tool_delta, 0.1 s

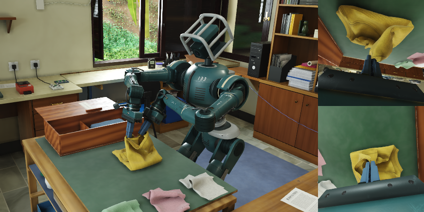R -123 620 1384, -14 98 -17, -58 6 81, 2. L -64 622 1424, -51 76 -40, 59 -2 -81, 3. Base. Camera 764, 1 32 95, 100 -3 0

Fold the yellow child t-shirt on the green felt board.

R498522510503499500499 L507479508497500500499 B500500500
